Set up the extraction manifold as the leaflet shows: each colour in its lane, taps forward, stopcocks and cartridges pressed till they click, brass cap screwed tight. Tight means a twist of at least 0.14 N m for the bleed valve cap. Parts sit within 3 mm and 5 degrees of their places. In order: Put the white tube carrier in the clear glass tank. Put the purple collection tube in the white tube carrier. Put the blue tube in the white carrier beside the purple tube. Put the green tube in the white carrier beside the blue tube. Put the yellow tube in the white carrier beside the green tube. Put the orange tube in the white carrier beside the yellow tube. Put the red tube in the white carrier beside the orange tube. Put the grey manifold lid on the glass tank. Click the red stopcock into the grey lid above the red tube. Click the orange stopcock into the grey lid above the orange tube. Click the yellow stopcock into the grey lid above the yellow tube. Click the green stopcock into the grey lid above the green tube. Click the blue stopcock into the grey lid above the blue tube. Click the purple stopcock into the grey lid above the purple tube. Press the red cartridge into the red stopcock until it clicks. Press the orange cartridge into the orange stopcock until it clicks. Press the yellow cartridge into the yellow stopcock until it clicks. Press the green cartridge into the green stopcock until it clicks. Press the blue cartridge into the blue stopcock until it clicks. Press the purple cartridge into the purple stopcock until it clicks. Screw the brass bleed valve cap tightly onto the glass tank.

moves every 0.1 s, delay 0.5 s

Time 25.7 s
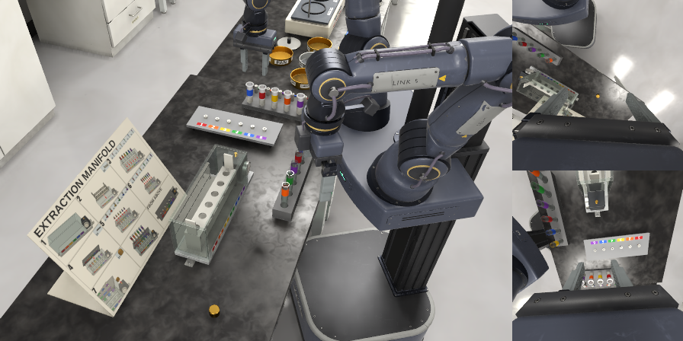C546 R502705554500600499406500534050e567609576 L530674416500600500518500402110e608610420

hold
hold
R501500499
hold
hold
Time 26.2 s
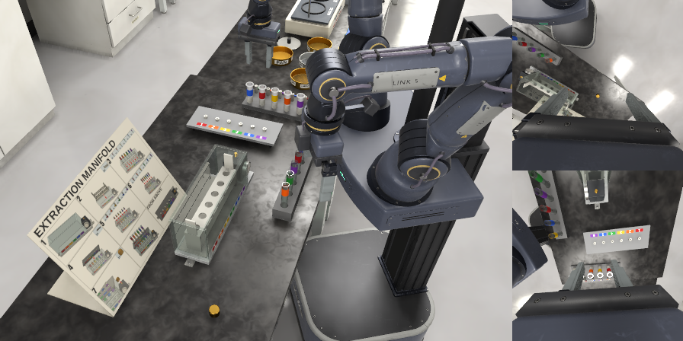C546 R504704558500600500406500534050e570609577 L530674416500600500518500402110e608611420

R500499500
hold
B500501500
B501507496
B502519488
B503532479
B504545471
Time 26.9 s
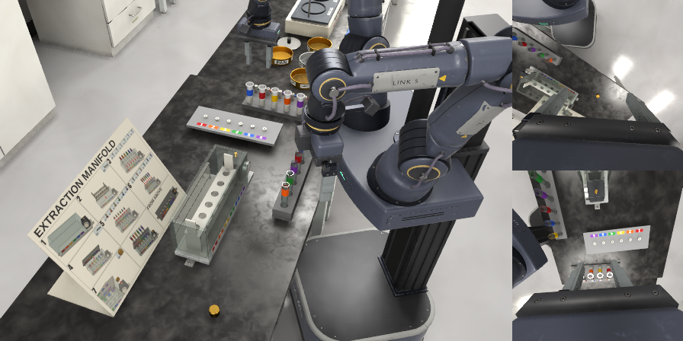C546 R503704558500600500406500534050e570609577 L530674416500600500518500402110e608611420

B505554465
B506560462
B506562461
B506563459
B506560461
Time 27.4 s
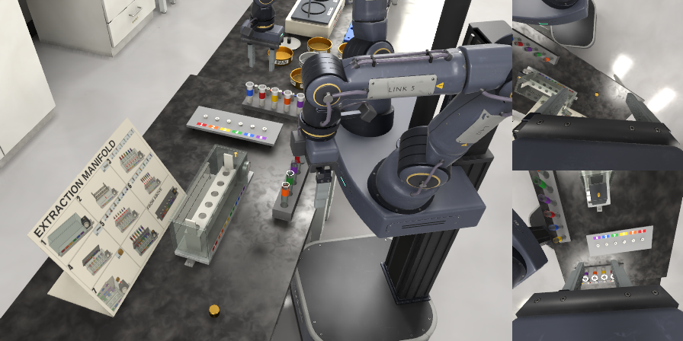C546 R508704551500600499408500539050e575609566 L526674408500600500512500401110e604611408

B505552467
B504544472
R501500501 B503529481
B501517489
hold
